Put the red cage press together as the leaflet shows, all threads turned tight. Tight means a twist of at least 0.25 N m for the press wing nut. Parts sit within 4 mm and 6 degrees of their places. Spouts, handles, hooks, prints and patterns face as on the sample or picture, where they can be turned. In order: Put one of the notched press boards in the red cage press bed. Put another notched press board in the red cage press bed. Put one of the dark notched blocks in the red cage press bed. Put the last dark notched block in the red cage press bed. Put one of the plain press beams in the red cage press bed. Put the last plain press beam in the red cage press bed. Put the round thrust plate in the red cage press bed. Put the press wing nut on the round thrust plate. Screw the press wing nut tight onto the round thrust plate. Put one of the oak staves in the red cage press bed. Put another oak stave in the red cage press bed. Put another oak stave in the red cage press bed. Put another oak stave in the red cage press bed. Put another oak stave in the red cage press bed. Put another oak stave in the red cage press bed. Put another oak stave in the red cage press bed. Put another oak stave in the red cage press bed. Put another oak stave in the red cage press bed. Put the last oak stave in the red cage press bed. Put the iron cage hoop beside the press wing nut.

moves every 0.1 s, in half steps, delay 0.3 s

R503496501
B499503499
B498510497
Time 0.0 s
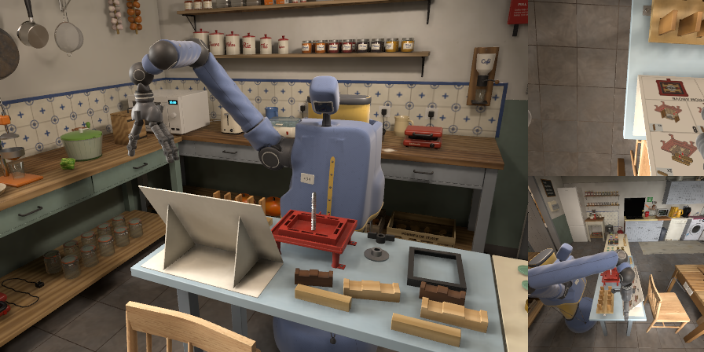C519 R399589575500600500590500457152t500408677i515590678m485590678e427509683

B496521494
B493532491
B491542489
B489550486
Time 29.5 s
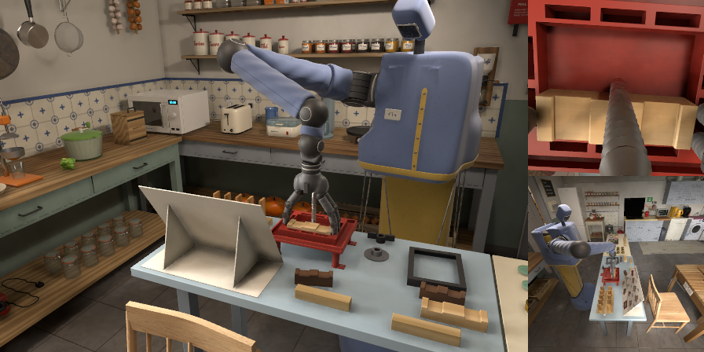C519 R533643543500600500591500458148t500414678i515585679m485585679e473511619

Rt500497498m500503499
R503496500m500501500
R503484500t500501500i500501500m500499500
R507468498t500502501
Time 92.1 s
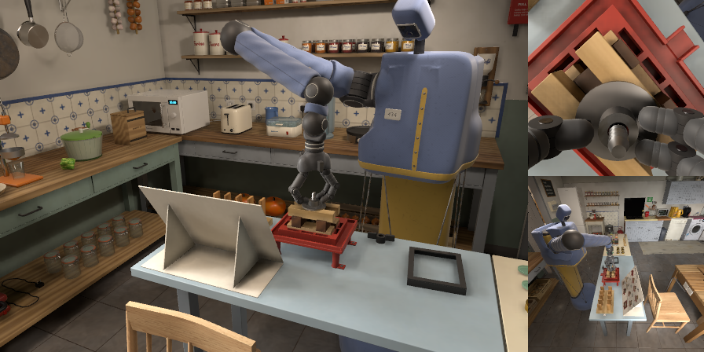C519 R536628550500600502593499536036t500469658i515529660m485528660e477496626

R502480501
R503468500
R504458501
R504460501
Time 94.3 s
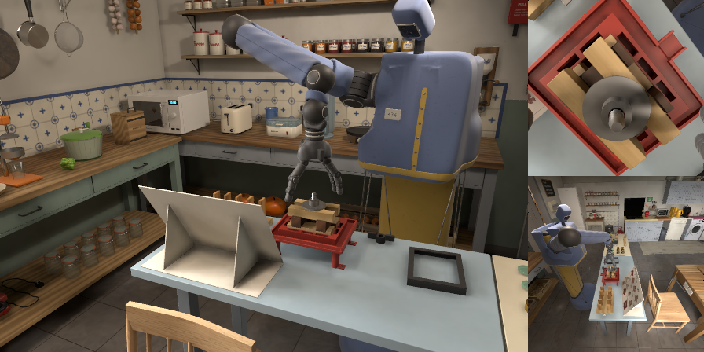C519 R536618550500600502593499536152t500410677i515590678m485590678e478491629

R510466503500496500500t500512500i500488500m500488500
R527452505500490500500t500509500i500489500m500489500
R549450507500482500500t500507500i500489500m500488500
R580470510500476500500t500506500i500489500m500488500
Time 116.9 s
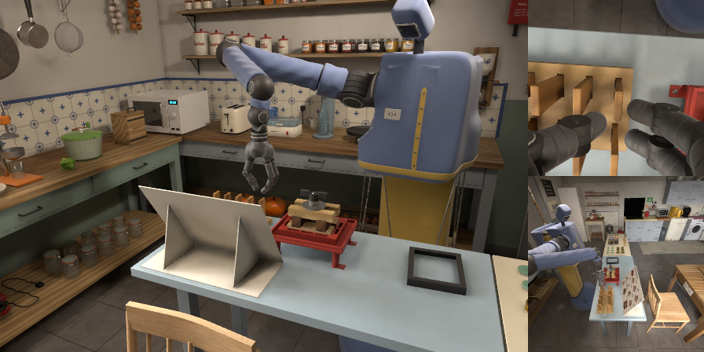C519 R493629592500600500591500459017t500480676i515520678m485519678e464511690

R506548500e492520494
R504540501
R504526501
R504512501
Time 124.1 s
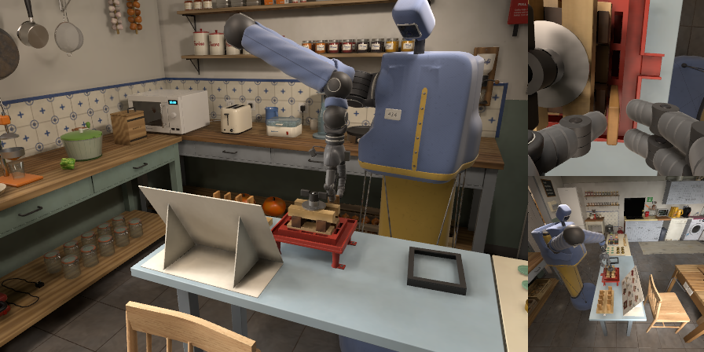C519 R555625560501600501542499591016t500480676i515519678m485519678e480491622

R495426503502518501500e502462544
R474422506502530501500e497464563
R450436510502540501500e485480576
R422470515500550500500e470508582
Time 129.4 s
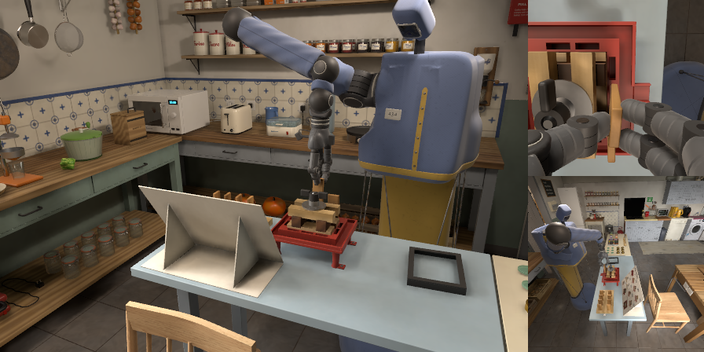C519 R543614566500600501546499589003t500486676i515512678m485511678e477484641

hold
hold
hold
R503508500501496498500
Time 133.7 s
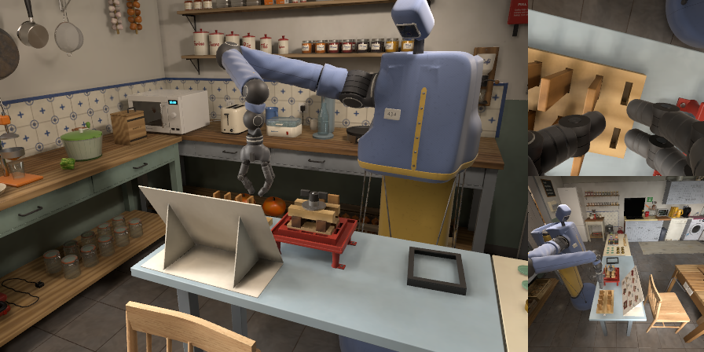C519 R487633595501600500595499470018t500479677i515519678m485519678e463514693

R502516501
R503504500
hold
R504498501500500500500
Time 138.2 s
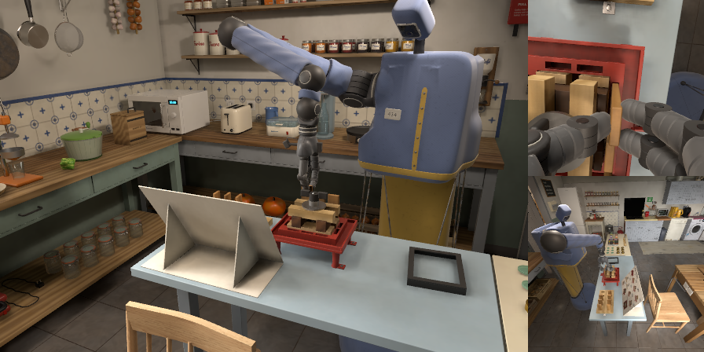C519 R533621570500600499539501592003t500486676i515512677m485512678e472492648

Re497506503
hold
R502496501
hold
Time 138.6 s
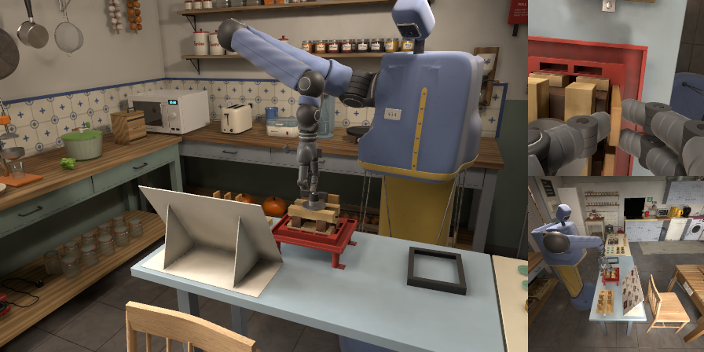C519 R533625570500600499539501592003t500486676i515512677m485512678e472493646

hold
Rt500514493i500489495m500488495
Rt500499500i500499500m500499500
Rt500499500i500501500m500501500
Rt500498500i500503500m500503500
Rt500498500i500504500m500504500
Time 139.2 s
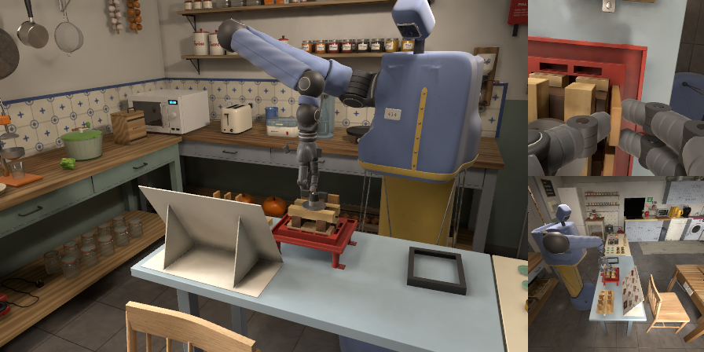C519 R533625570500600499540501592004t500486676i515512677m485512678e471494647

Rt500497500
Rt500498500i500503500m500504500
hold
Rt500499500i500502500
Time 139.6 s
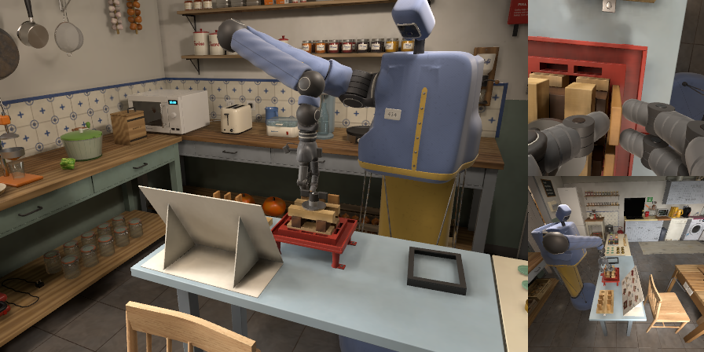C519 R533625570500600499540501592010t500482676i515515678m485515678e471494647

hold
R503490500m500501500
R504478501
R497464503502496501500
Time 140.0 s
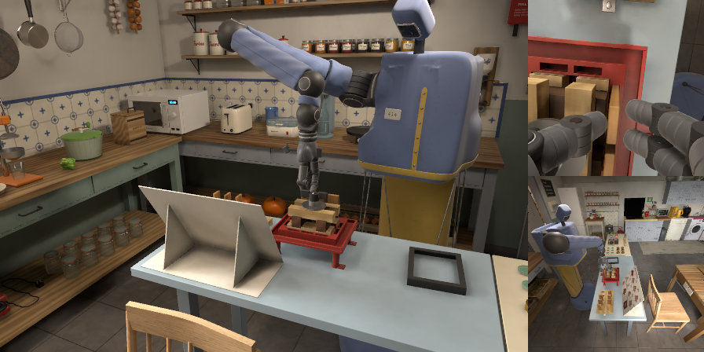C519 R533625570500600499540501592016t500480676i515519678m485518678e471494647

R485454503502486501500
R463458503502472501500
R438478508503458503500e493500552
R421496509502446504500e490510552
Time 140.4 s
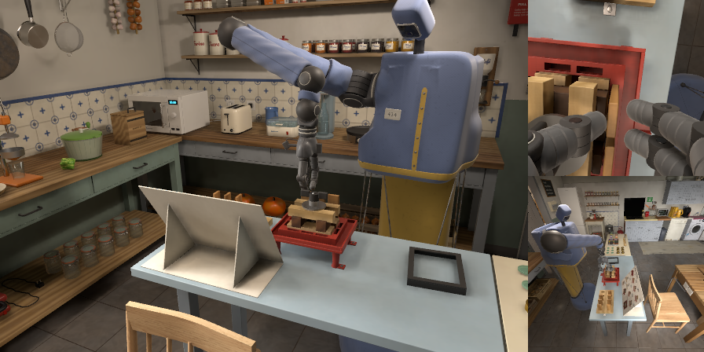C519 R532620571499600499537501593017t500480676i515519678m485519678e472492648

R418508510503438505500e488516542
R421512509503436505500e487518537
R425514508505434504500e490518531
R428512507505434504500e491516529
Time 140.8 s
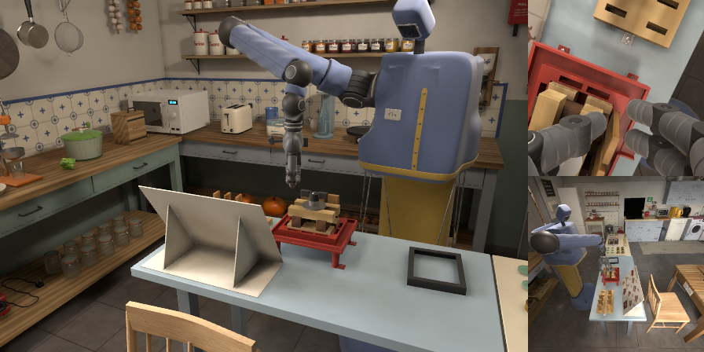C519 R519616572498600500505500600017t500480676i515519678m485519678e471491658

R428514510505434504500e492516528
R427514509505434504500e492514525
R426516510505434504500e493516523
R427516509505438504500e493514520
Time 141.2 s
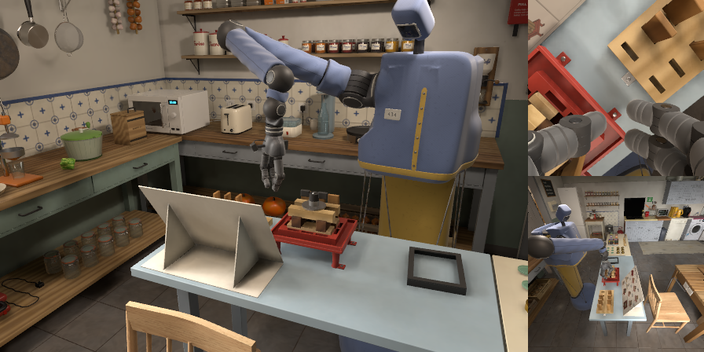C519 R502620574497600502459497591017t500480676i515519678m485519678e469494665

R430518509505444504500e494516513
R438518508505454504500e492514512
R449520507503464503500e494518508
R465516504502476501500e494518508
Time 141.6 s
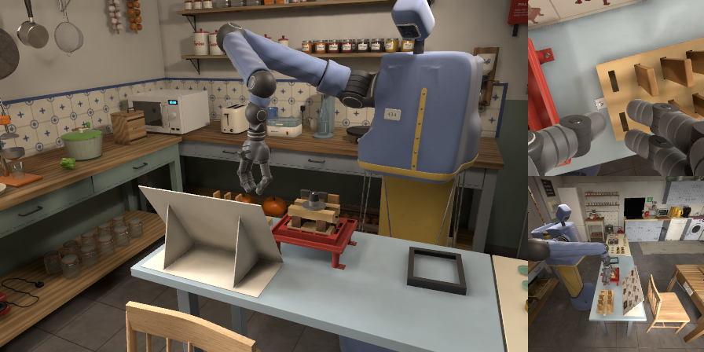C519 R486624576494600503423494563017t500480676i515519678m485519678e468496670

R479512503502484501500e491524508
R492506501500492503500e492522504
R500502500
hold
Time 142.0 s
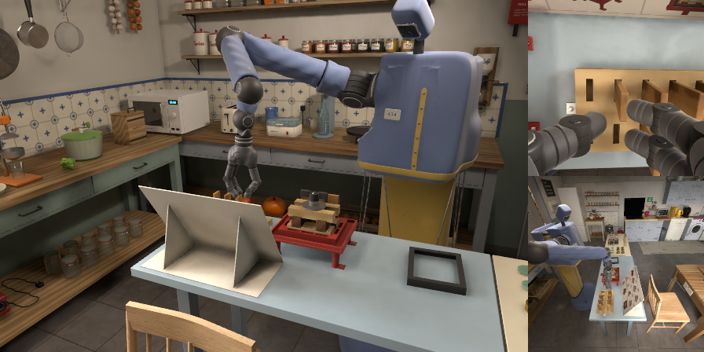C519 R476628577493600504410492543017t500480676i515519678m485519678e467499672

hold
hold
hold
R499504504
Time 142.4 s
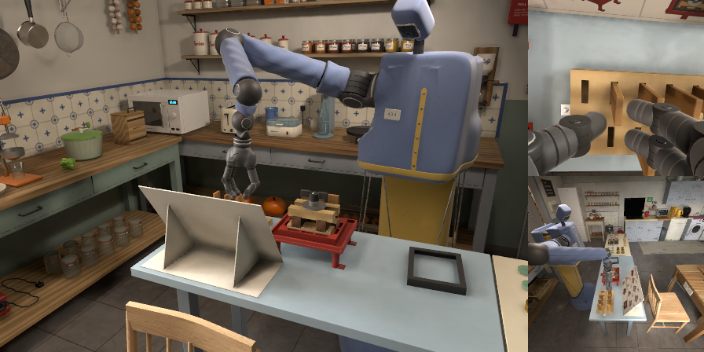C519 R475629577492600504409491541017t500480676i515519678m485519678e466501672

R496514507
R495528509
R496536507e485540506
R499538504e482554506
R502534501e486546501
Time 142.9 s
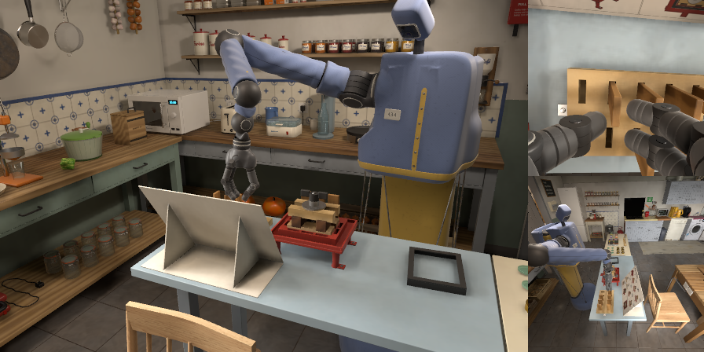C519 R474632578492600504409491541017t500480676i515519678m485519678e466502672

R503526500
R503514500
R504504501
hold
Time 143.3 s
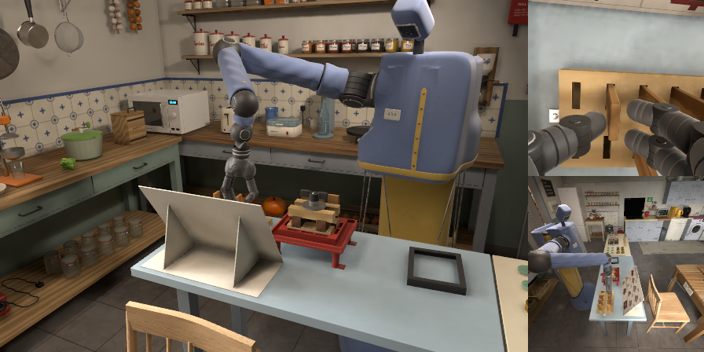C519 R473640579492600504409491541017t500480676i515519678m485519678e463510673

hold
hold
Rt500504500i500496500m500495500
hold
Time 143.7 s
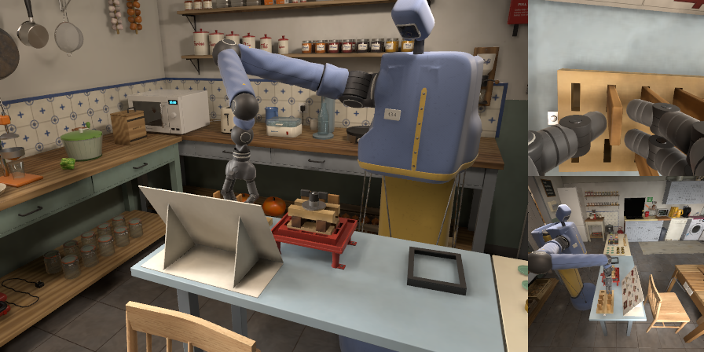C519 R473641579492600504409491541017t500480676i515519678m485519678e462511672

Rt500504500i500496500m500495500
Rt500504500i500495500m500495500
Rt500504500m500495500
Rt500501500i500499500m500499500
Rt500511495i500492496m500492496
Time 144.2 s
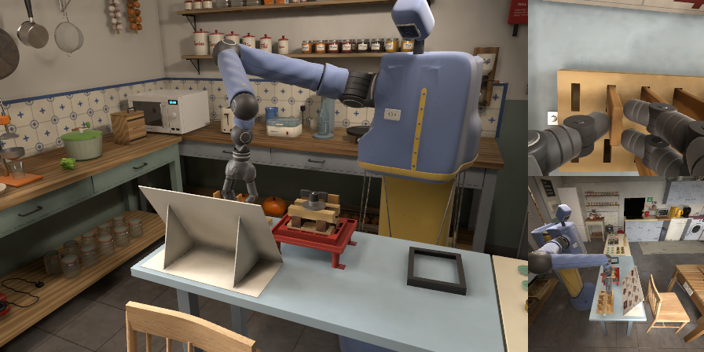C519 R473641579492600504409491541009t500483676i515516678m485515678e462511672

Rt500521489i500484492m500483492
Rt500528484i500478489m500477488
Ri500479490m500478489
R503488500t500527485m500478489
R503474500i500479490
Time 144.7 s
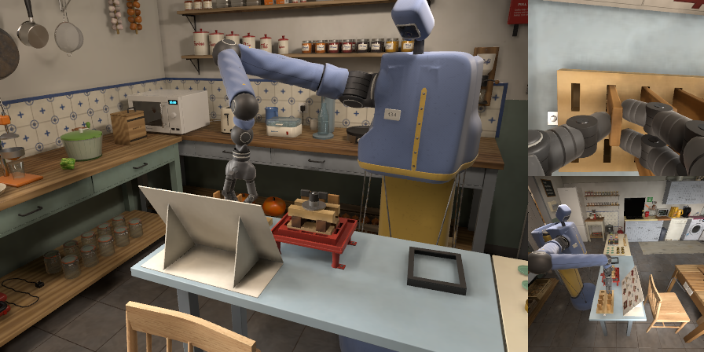C519 R473641579492600504409491541004t500486676i515513677m485512678e462511672

R508456494
R521436481
R542428457e513460463
R563432432e518452429
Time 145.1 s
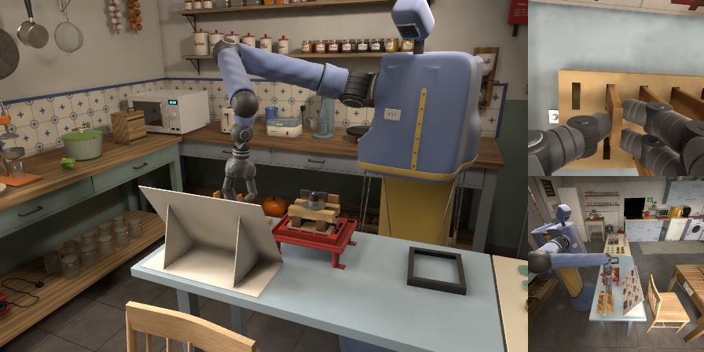C519 R473638579492600504409491541003t500486675i515513677m485512677e463511673

R571442419501514498500e519458416
R568458426500538497500e518474421
R556468440497558497500
R547472451497568497500
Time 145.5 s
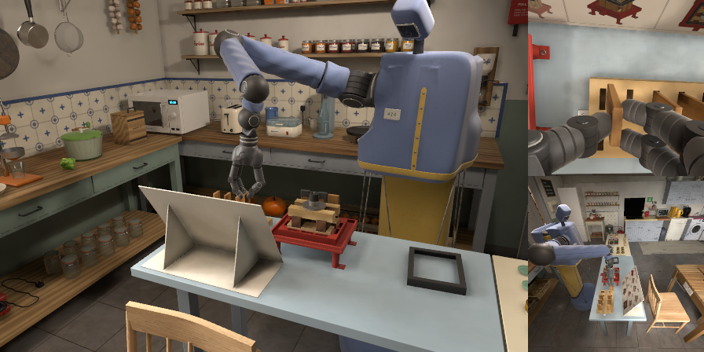C519 R482625568492600503410491542003t500486675i515513677m485512677e466502665

R540474456500570497500
R542476457500570497500e511494449
R542480457498570499500e523470451
R542478460500568500500e523470454
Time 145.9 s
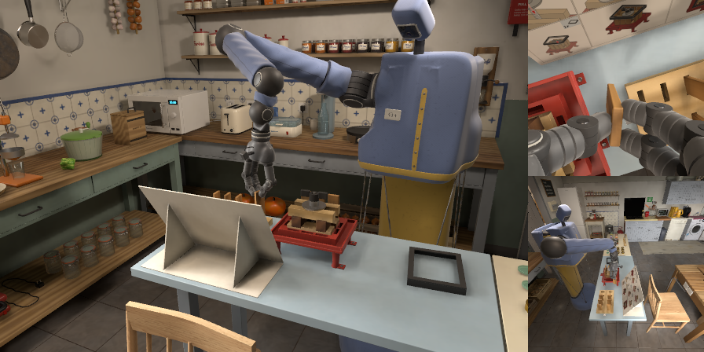C519 R493618556495600505435493576003t500486675i515513677m485512677e469498651

R542478462501568498500e516490456
R545480462501570498500e510504461
R549482460503570500500e519492453
R556482461504570501500e530476446
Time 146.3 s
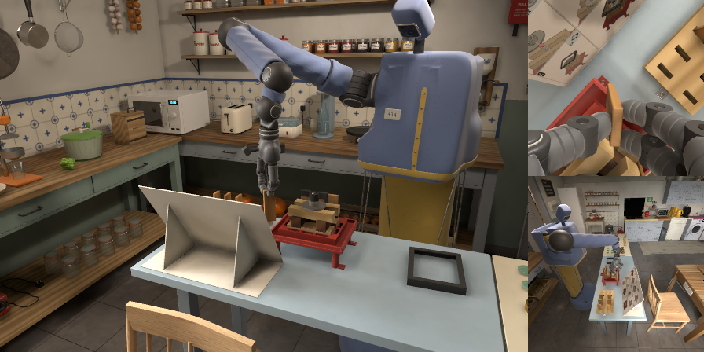C519 R501614547498600507479493598003t500486675i515513677m485512677e473493640

R573482457503558500500e529480444
R597484457502538501500e529494435
R609490461500520500500e527502434
R608500468e527506437
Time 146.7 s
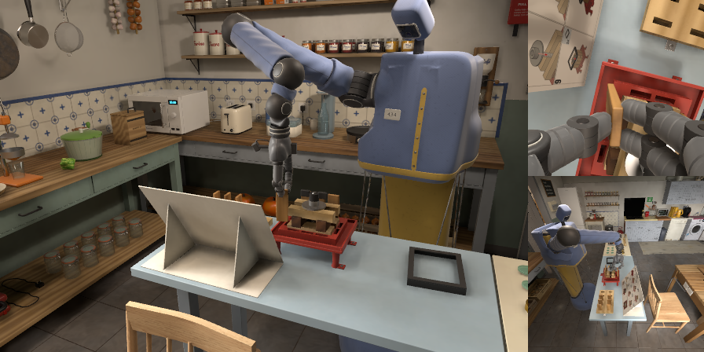C519 R511611538502600509529490595003t500486675i515513677m485512677e478490630

R590512477e521514444
R570526486e513522454
R545530491e506522468
R524526497
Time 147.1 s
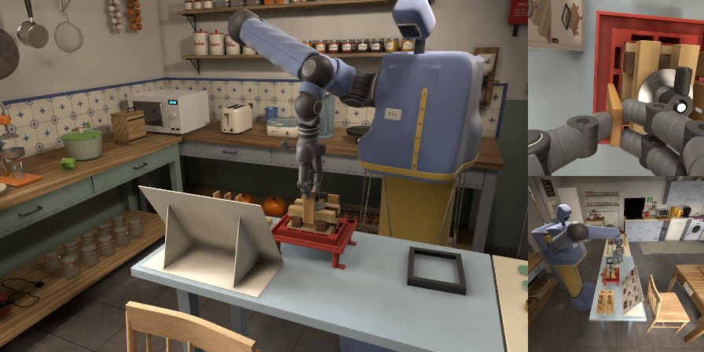C519 R533610530503600509541490591003t500486675i515513677m485512677e485488616

R510514498
R504504501
hold
hold
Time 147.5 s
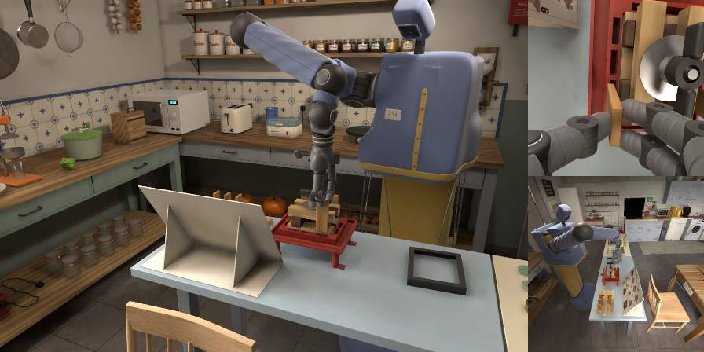C519 R541616528503600509541490591003t500486675i515513677m485512677e487491609

hold
R502508504
R499518507503498500500
R499528507
R502530504
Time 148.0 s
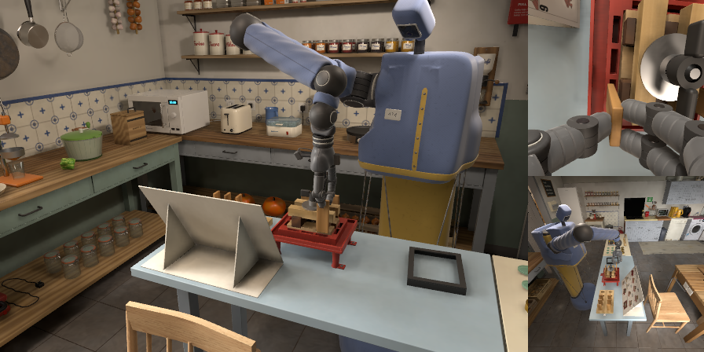C519 R541617528504600509541490591003t500486675i515513677m485512677e487492608

R503526503
R503518500
R503508500
hold
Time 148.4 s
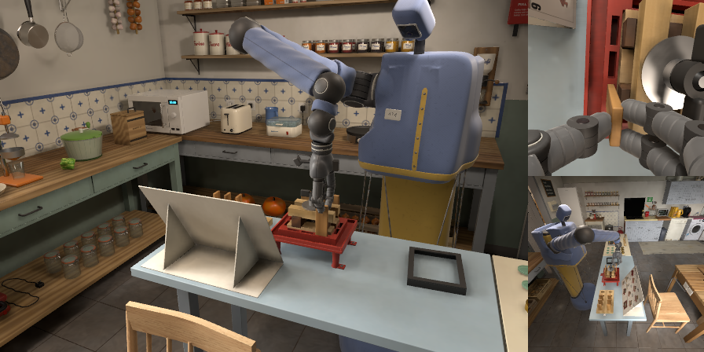C519 R540622530504599510540489591003t500486675i515513677m485512677e486495607

hold
Rt500520490i500484493m500483492
Rt500507497i500494498m500494498
Rt500499500i500501500m500501500
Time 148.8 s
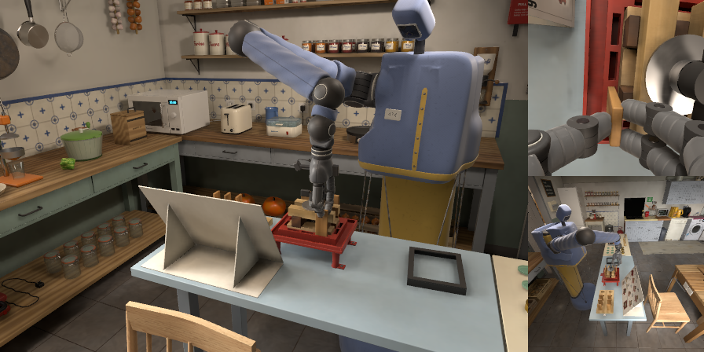C519 R540625530504599510540489591003t500486675i515513677m485512677e485497606

Rt500498500i500502500m500502500
Rt500498500i500503500m500503500
Rt500498500i500503500m500503500
hold
Rt500498500i500502500m500503500
R504494501t500498500i500502500m500503500
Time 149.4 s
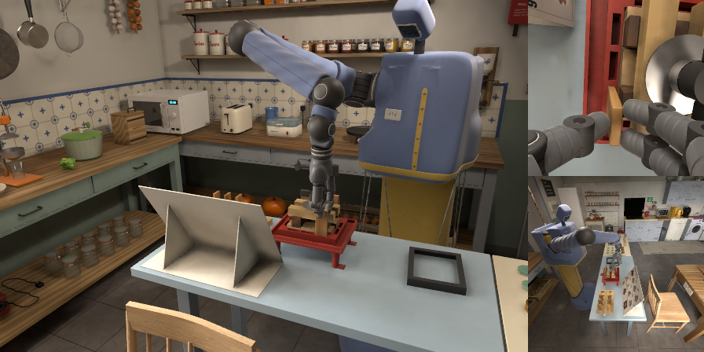C519 R540625530504599510540489591010t500483676i515516678m485515678e485497606

R504484501
R502468501500498500500t500498500
R500442503500492500500e507462519
R494422508500484500500t500499501
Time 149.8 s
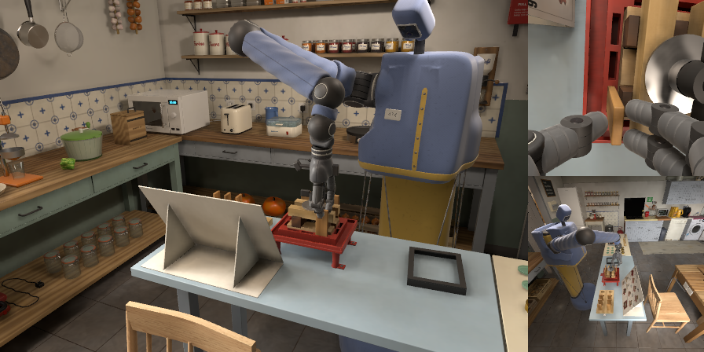C519 R540625530504599510540489591015t500481676i515518678m485518678e485497606

R473416522497474500500
R449432538497466500500
R424466556497458500500
R409502564498452499500e467496582
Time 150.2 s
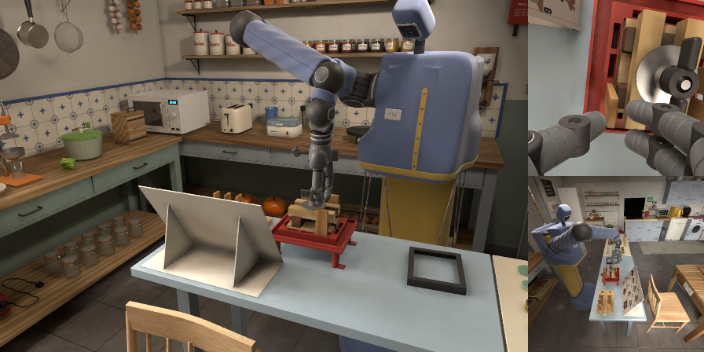C519 R539612531503599510533490594017t500479676i515519678m485519678e487489610

R403526568500448500500e464508580
R405536566499444502500e465516578
R407538566499442502500e465522578
R407538566499442502500e467524579
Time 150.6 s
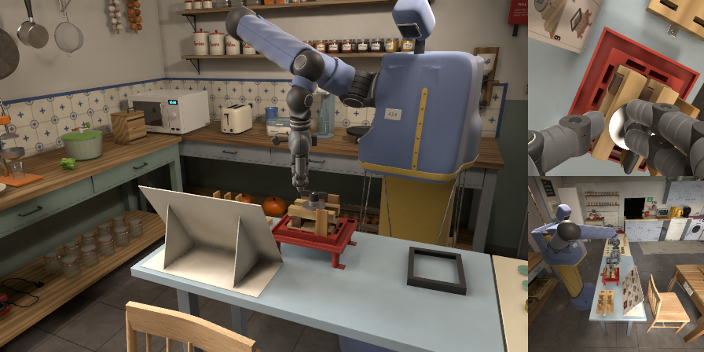C519 R522608542501600508501492600017t500479677i515519678m485519678e482484627

R406538567497440503500e470526579
R406540567499440504500e472528579
R406540567500442503500e475530576
R407540566500444503500e478532576
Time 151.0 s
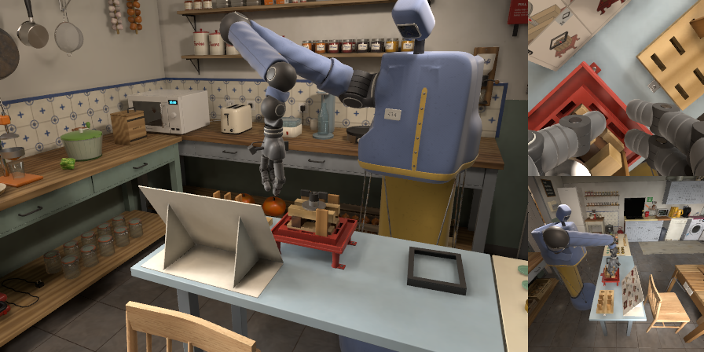C519 R501616556499600507461493592017t500479677i515519678m485519678e475488644

R407538566500448503500e479532574
R410538566502452504500e479542571
R420538558502460504500e472568570
R432540550500468503500e469590571
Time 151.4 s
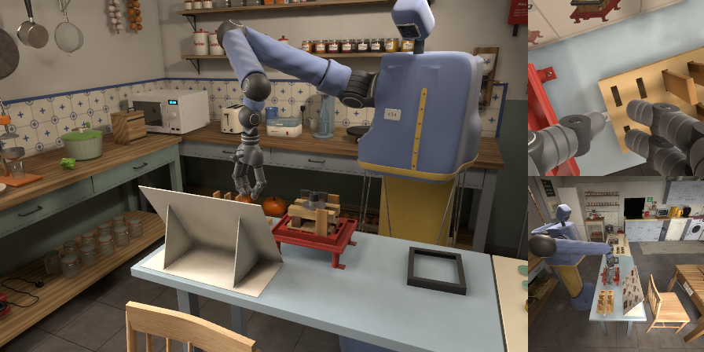C519 R481626570495600505427493568017t500479677i515519678m485519678e469494661

R452540535500478503500e476576550
R471540522500486503500
R489532509500492503500
R499522502
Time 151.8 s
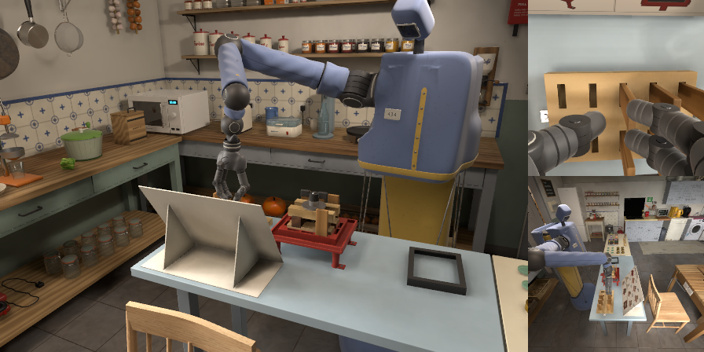C519 R465634582494600504411493546017t500479677i515519678m485519678e464506677

R503508500
hold
hold
hold
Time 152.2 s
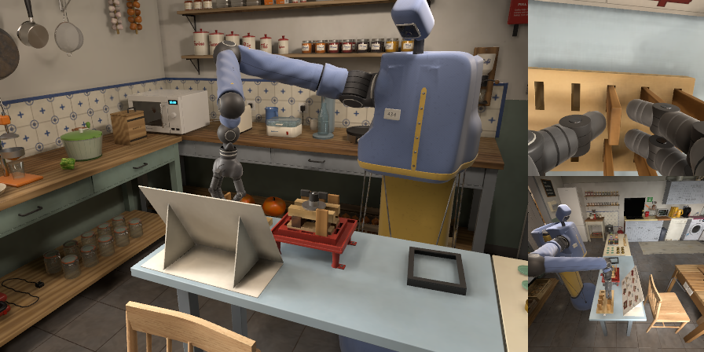C519 R462641584492600503409492541017t500479677i515519678m485519678e462513680

Rt500505500i500497501m500496500
Ri500496500m500495500
Rt500506500i500495500m500495500
Rt500506500i500495500m500495500
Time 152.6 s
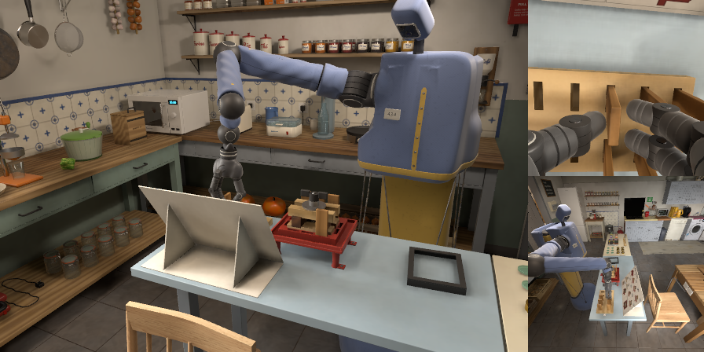C519 R462641584492600503409492541017t500479677i515519678m485519678e462513680

Rt500501500i500495500m500495500
Rt500506497i500496498m500496498
Rt500517491i500488494m500488494
R503498500t500528484i500481490m500481490
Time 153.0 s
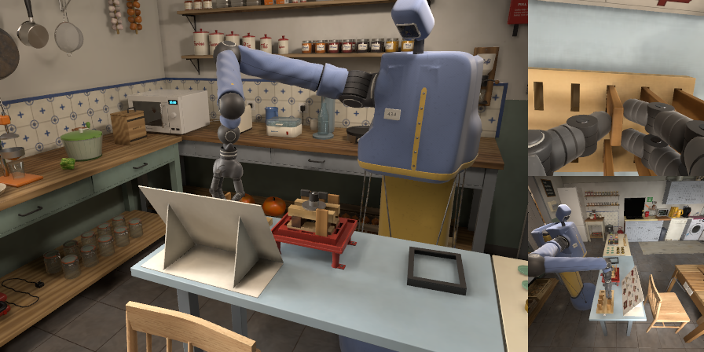C519 R462641584492600503409492541007t500485677i515515679m485514679e462513680

R503494500t500529484i500479490m500478490
R503482500i500479490
R507464498500502500500
R517444486500510500500
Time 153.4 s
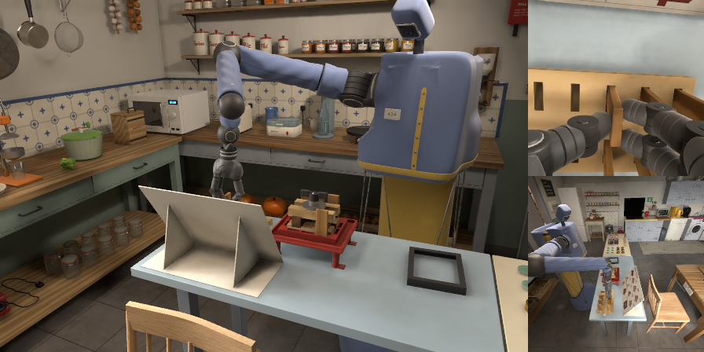C519 R462641584492600503409492541003t500487676i515513677m485513677e462513680

R530432468500522500500e509466474
R552434442500538500500e511460441
R570442420498550499500e512466415
R580454408498560499500e512472403
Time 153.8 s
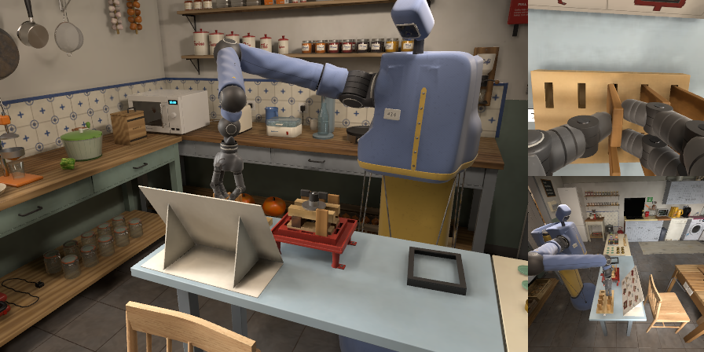C519 R464633582493600503411492546003t500487676i515513677m485513677e463511680

R583462408500566497500e514478399
R585464409500570497500e516484401
R584466414498572499500e519488406
R587470419498572499500e531468408
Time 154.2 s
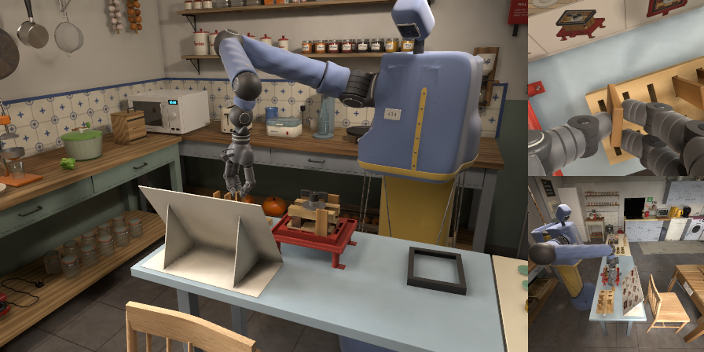C519 R477623565494600505435492575003t500487676i515513677m485513677e466502664

R595472425500570497500e537464410
R604474433501568498500e533478415
R611486447503566500500e523502423
R607492460500558500500e519510435
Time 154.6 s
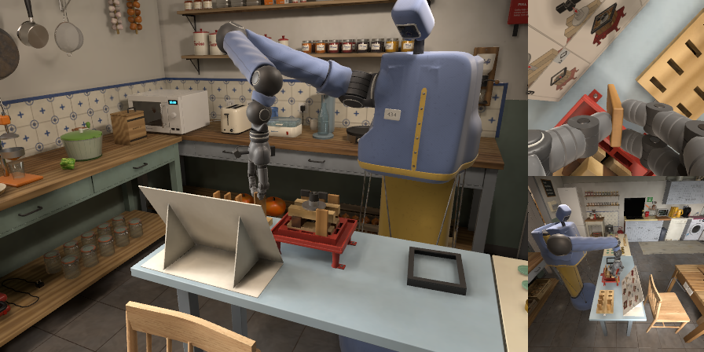C519 R495616547498600507481493598003t500487676i515513677m485513677e471497643

R597496472500546500500e524494447
R582502480501534498500e530476455
R567506486501526498500e524486463
R545508491500518500500
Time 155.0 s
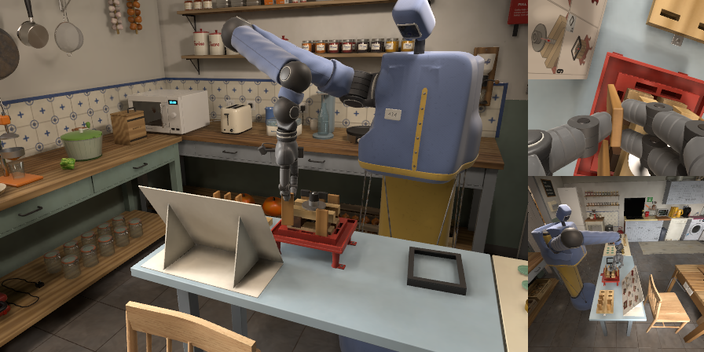C519 R516614537501600508524492597003t500487676i515513677m485513677e478493626

R525508495500510500500
R511504499
hold
R504498501498500499500
